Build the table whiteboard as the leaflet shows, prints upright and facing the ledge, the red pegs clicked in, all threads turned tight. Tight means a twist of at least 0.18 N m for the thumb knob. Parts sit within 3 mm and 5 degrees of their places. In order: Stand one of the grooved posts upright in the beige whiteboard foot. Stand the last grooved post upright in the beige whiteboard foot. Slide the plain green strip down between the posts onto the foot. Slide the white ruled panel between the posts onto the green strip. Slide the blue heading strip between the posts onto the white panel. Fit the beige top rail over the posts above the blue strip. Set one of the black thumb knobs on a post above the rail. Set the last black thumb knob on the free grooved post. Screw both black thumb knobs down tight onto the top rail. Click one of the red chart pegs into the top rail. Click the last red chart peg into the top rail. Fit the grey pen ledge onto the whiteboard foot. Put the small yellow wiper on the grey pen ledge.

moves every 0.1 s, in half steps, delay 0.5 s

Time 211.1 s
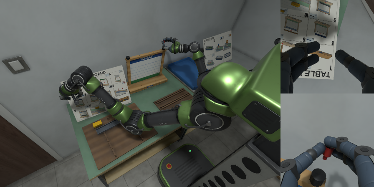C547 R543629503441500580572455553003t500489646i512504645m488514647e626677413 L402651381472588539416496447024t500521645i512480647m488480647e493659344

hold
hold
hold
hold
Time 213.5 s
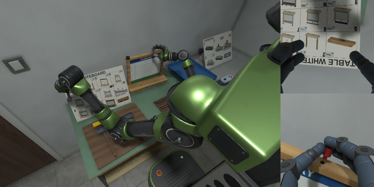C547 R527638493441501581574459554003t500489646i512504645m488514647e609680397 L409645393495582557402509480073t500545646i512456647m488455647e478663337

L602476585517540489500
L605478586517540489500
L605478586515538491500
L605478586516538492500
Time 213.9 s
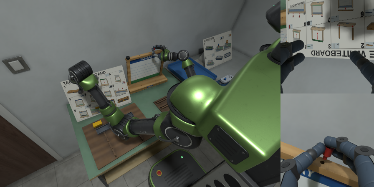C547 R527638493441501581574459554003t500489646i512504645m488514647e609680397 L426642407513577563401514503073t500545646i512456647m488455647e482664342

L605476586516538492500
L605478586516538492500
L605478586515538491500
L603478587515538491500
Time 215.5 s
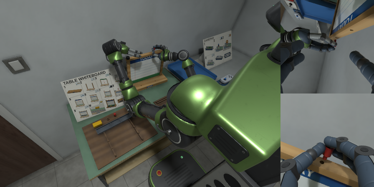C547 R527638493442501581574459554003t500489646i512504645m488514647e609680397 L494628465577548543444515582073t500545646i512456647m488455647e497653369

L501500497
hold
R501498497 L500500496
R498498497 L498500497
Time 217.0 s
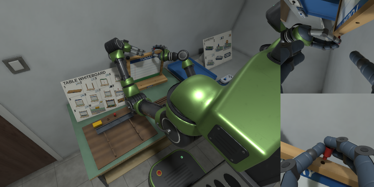C547 R527638493441501581574459554003t500489646i512504645m488514647e609680397 L498627468579545541449514585073t500545646i512456647m488455647e497652371

R501512497
hold
hold
hold
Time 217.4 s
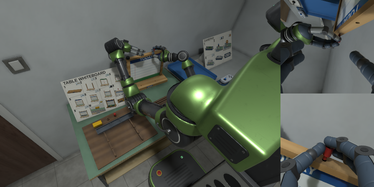C547 R527640493441502581573457553003t500489646i512504645m488514647e610680396 L498627468579545541449514585073t500545646i512456647m488455647e497652371

R500508500t500506497i500499499m500489496
R502510499t500509496i500497499m500487495
R502512499m500486495
R502514499i500497499
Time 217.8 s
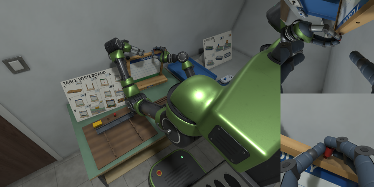C547 R527641493442501581573457553003t500489646i512504645m488515647e610680395 L498627467579545541449514585073t500545646i512456647m488455647e497652371

Rm500485494
hold
Rt500507497
hold
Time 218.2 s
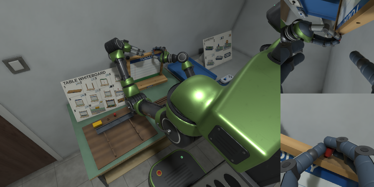C547 R527641493442501581573457553002t500490645i512503644m488515647e610681395 L498627468579545541449514585073t500545646i512456647m488455647e497652371

hold
R502508499
R502504499t500505498i500498499m500488495
R502502499t500502500i500499500m500496499
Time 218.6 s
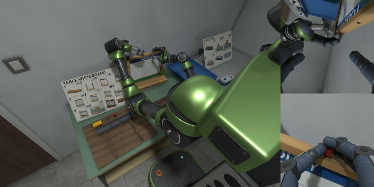C547 R527641493442500581573457553001t500491645i512503644m488516647e610681395 L498627467579545541449514585073t500545646i512456647m488455647e497652371

R500500500t500499500i500501500m500501500
Rt500498500i500503500m500502500
Rt500497500i500504500m500503500
Rt500495500i500505500m500504500
Rt500488500i500517501m500510499
R503498498i500520502m500509498
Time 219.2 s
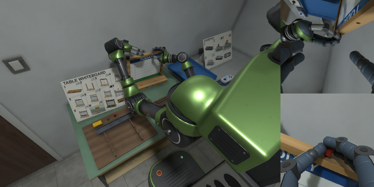C547 R527641493441501581573457553002t500490645i512503644m488516648e610681395 L498627468579545541449514585073t500545646i512456647m488455647e497652371

R502494499i500520502m500508498
R502492499t500496500i500515501
R502492496t500497500i500502500m500497500
R509490488t500499500i500496500m500493500
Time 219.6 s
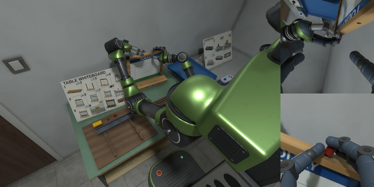C547 R527642493441501581573457553011t500486645i512507644m488521648e610681395 L498627468579545541449514585073t500545646i512456647m488455647e497652371

R516486476i500494500
R524480466m500496500
R528474462
R527468464
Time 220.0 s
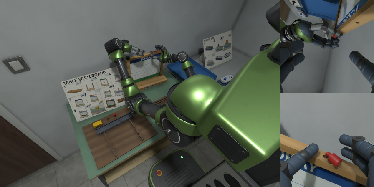C547 R527641493442502581573457553035t500477645i512529646m488530646e610680395 L498627468579545541449514585073t500545646i512456647m488455647e497652371

R522468470
R513476480
R507486489
hold
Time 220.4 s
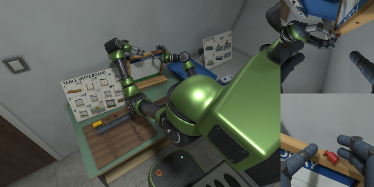C547 R529639489441502581573457553030t500476645i512523646m488523646e611681394 L498627468579545541449514585073t500545646i512456647m488455647e497652371

hold
hold
R503500501503494498500
R507504503507486496500
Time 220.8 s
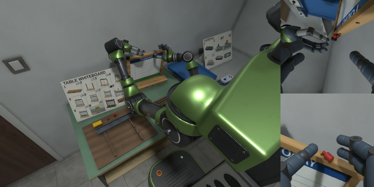C547 R533634485442502581573457553030t500476645i512523646m488523646e612682393 L498627468579545541449514585073t500545646i512456647m488455647e497652371

R511508507514476492500
R517510508517468489500
R518510510520464487500
R520510509520462487500
R518510510520462487500
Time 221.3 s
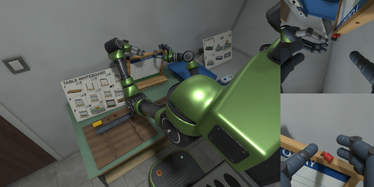C547 R533634485440501580572456554030t500476645i512523646m488523646e612682393 L498627468579545541449514585073t500545646i512456647m488455647e497652371

R518510510520462487500
R516510511520462487500
R517512513520462487500
R514514515520462487500
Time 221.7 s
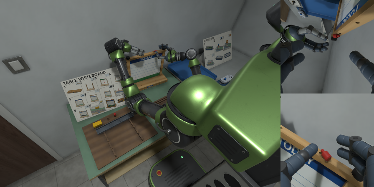C547 R535636486427498568559447561030t500476645i512523646m488523646e614681396 L498627468579545541449514585073t500545646i512456647m488455647e497652371

R513518518520462487500
R512520519520462487500
R513520520520462487500
R509516515516468488500
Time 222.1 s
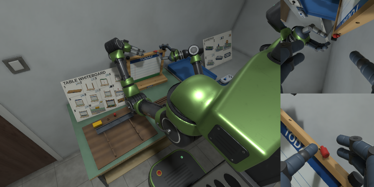C547 R537638488414497550540435565030t500476645i512523646m488523646e616678403 L498627468579545541449514585073t500545646i512456647m488455647e497652371

R509512511513474490500
R506506506
hold
R501498497502498499500
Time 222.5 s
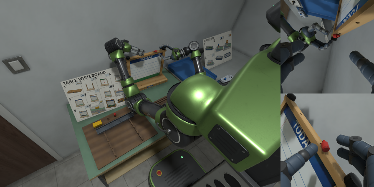C547 R539641491405498530521426563030t500476645i512523646m488523646e616674412 L498627468579545541449514585073t500545646i512456647m488455647e497652371

hold
R499498498
hold
hold
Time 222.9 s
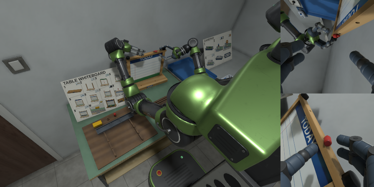C547 R540644493401502516509421560030t500476645i512523646m488523646e616669419 L498627468579545541449514585073t500545646i512456647m488455647e497652371

R496498498t500501500
R492498498t500504499i500497500m500497500
R484500501t500501500i500500501m500500501
R479502501500498500500t500503499i500497500m500498500
R476502503t500500501i500499500m500499500
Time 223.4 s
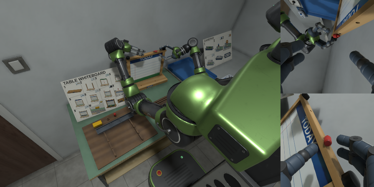C547 R540644493401502516508420560030t500476645i512523646m488523646e616668420 L498627468579545541449514585073t500545646i512456647m488455647e497652371

R476502503t500504499i500496499m500497499
R479500504502498499500t500499501i500499500m500500501
R484500501i500501500m500500501
R490500499
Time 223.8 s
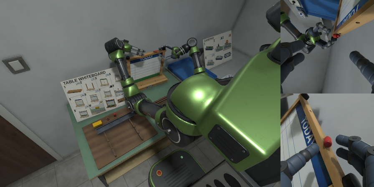C547 R539644493401502516508420560027t500478645i512522647m488522647e615668420 L498627468579545541449514585073t500545646i512456647m488455647e497652371

Ri500501500
hold
Rt500504500i500496500m500494499
Rt500505500
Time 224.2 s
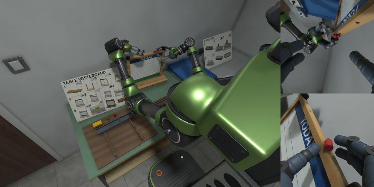C547 R535644494401502514507420560023t500480645i512520646m488521647e613667421 L498627468579545541449514585073t500545646i512456647m488455647e497652371

Rt500505500i500496501m500494500
Rt500505500i500496500m500495500
Rt500505500i500495500m500495500
Rt500505500i500494500m500494500
Rt500505500i500495500m500495500
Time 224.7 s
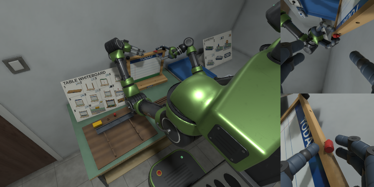C547 R534645494401502514507420560024t500479646i512520646m488520647e613666421 L498627468579545541449514585073t500545646i512456647m488455647e497652371

Rt500500499i500495500m500500499
Rt500500499i500494500m500500499
Rt500504498i500498499m500496498
Rt500508498i500498499m500493499
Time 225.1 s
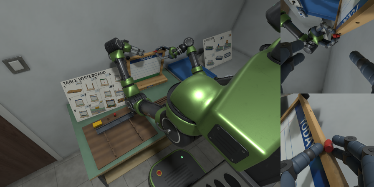C547 R534645494401502514507420560012t500485646i512515647m488513647e613666421 L498627468579545541449514585073t500545646i512456647m488455647e497652371

Rt500509497i500497498m500493498
R501496497i500495498
R503490498t500507498
R508482497m500493498
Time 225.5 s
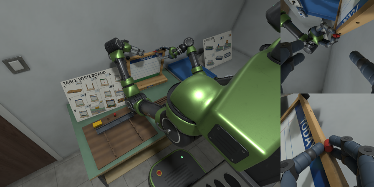C547 R534645494401502514507420560008t500486646i512511647m488512647e613666421 L498627468579545541449514585073t500545646i512456647m488455647e497652371

R514470496
R517462494
R517462494
R516468495
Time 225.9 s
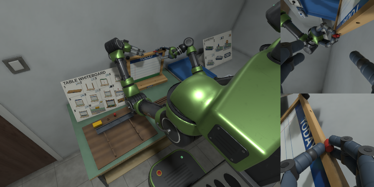C547 R534645494401502514507420560005t500488645i512511647m488511647e613666421 L498627468579545541449514585073t500545646i512456647m488455647e497652371

hold
hold
hold
hold
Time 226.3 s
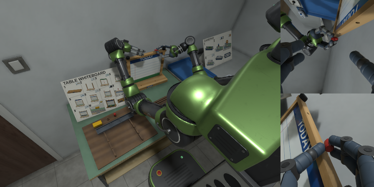C547 R535641494401502514507420560005t500489646i512511647m488511648e613666422 L498627468579545541449514585073t500545646i512456647m488455647e497652371

R497494499504498500500
R494490501513496499500
R489484505524494497500
R483480506534494493500
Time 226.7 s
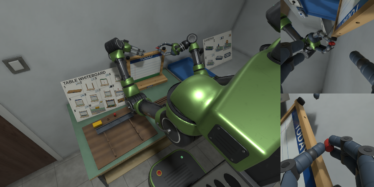C547 R537637493401502514507420560005t500489646i512511647m488511648e614665423 L498627468579545541449514585073t500545646i512456647m488455647e497652371

R479476508541492491500
R477474509546490490500
R477474509546488488500
R477476509546488488500
R479480508547488485500
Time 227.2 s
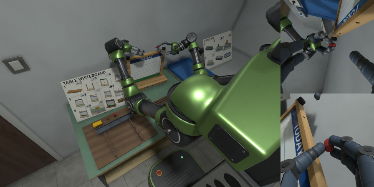C547 R536636494401502512505415553005t500489646i512511647m488511648e613664424 L498627468579545541449514585073t500545646i512456647m488455647e497652371

R479484508547486485500
R481486507546486483500
R482488509543484483500
R484492508542484481500
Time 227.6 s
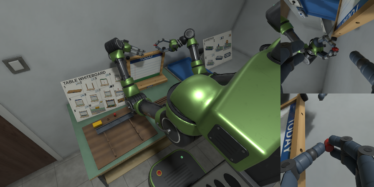C547 R532632496400505507497405530005t500489646i512511647m488511648e610660428 L498627468579545541449514585073t500545646i512456647m488455647e497652371

R485496507541482479500
R487500506540482478500
R487502506539482476500
R488504503538480474500
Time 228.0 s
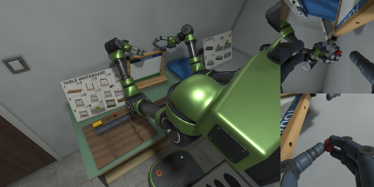C547 R529630498401513501487401503005t500489646i512511647m488511648e606656431 L498627468579545541449514585073t500545646i512456647m488455647e497652371

R490506504538480474500
R492508503537480472500
R492508503534478472500i500494497m500492497
R494506501533478470500
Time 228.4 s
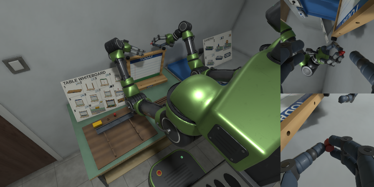C547 R526630499403525495477405477005t500489646i512511647m488511648e603651433 L498627468579545541449514585073t500545646i512456647m488455647e497652371

R496506500532476468500
R494504499532476468500t500506498i500495498m500493497
R496504498530476469500i500496498
R496502498529476468500
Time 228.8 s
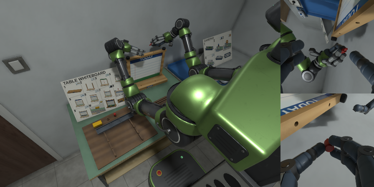C547 R525631500409541491467417455005t500489646i512511647m488511648e598647434 L498627468579545541449514585073t500545646i512456647m488455647e497652371

R498500497527474467500
R498496497527474467500
R497492495526474465500
R499492494526474465500
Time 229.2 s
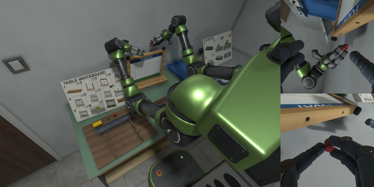C547 R524633500419558488462434436005t500488646i512510646m488511647e594643435 L498627468579545541449514585073t500545646i512456647m488455647e497652371

R499488494525474464500
R502490492522474463500
R501490490521474461500
R504492488519474462500
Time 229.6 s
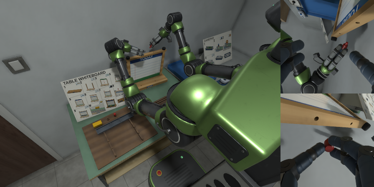C547 R524634500434574488462452421005t500488646i512510646m488511647e589639435 L498627468579545541449514585073t500545646i512456647m488455647e497652371

R505494485518474461500
R508498486515474460500
R509500485514476461500
R510508486511480468500
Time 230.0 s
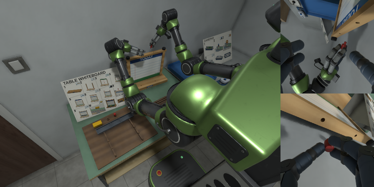C547 R524633500452587490467471410005t500488646i512510646m488511647e583634434 L498627468579545541449514585073t500545646i512456647m488455647e497652371

R509516488508484474500
R506520491506490482500
R503520493
hold
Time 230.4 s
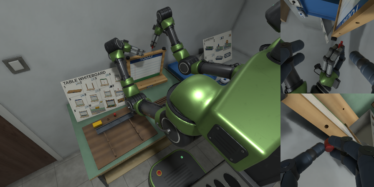C547 R525632498475596493477487404005t500488646i512510646m488511647e577631432 L498627468579545541449514585073t500545646i512456647m488455647e497652371

R503506498
hold
hold
hold
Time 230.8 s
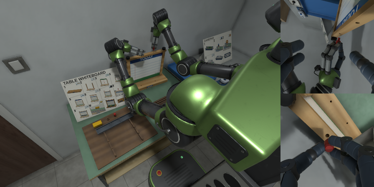C547 R527635496489599496484495401005t500488646i512510646m488511647e574632429 L498627468579545541449514585073t500545646i512456647m488455647e497652371

R501500497
hold
R499502498
R500504500
R502506499
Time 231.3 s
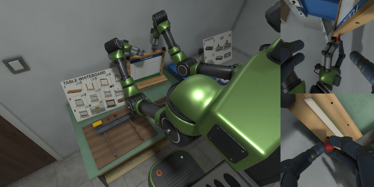C547 R527636496490599497484495401005t500488646i512510646m488511647e574633428 L498627468579545541449514585073t500545646i512456647m488455647e497652371

R502508499
R502508499
R502510499
R502510496
R502508496
hold
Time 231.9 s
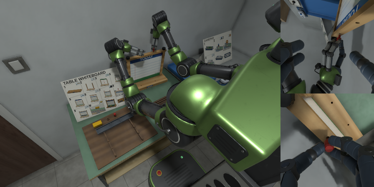C547 R526637496490599497484495401005t500488646i512510646m488511647e574633428 L498627468579545541449514585073t500545646i512456647m488455647e497652371

R502504499t500508497
Rt500509496i500495499
Ri500494498m500494498
hold
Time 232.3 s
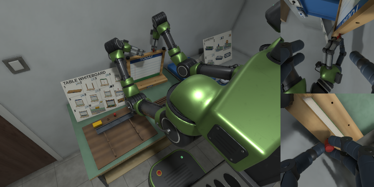C547 R526639496490599497484495401004t500488646i512510646m488509647e574634428 L498627468579545541449514585073t500545646i512456647m488455647e497652371

Ri500492498
R502502499i500493498
R500504500
R501504502
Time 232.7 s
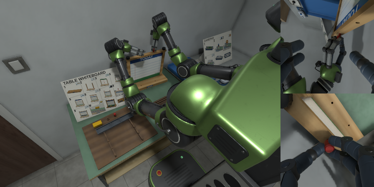C547 R527639496490599497484495401004t500489646i512511646m488509646e575635428 L498627468579545541449514585073t500545646i512456647m488455647e497652371

R503504501
hold
R505502497
R502502496
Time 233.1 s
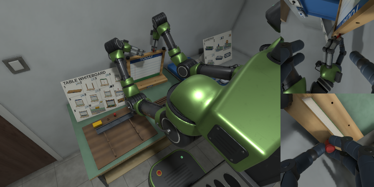C547 R527639496490599497484495401003t500490645i512511647m488509647e575635428 L498627468579545541449514585073t500545646i512456647m488455647e497652371

R501502494
R498502497
Ri500492496
R498502501
